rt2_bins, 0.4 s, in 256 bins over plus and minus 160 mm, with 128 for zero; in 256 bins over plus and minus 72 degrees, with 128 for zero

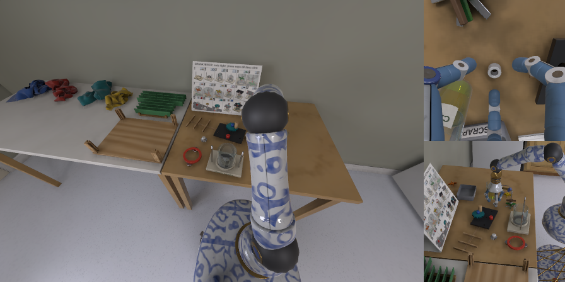R 536 -29 26, 0 0 -100, 74 67 0, 54, tips 0 -35 146, 30 18 146, -30 17 146. Base. Camera 16 160 625, 63 7 -77, 11 -99 0

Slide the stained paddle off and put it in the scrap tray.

0 94 129 175 128 128 151 157 128 130 128 126 126 128 130 126 128 128 128 128
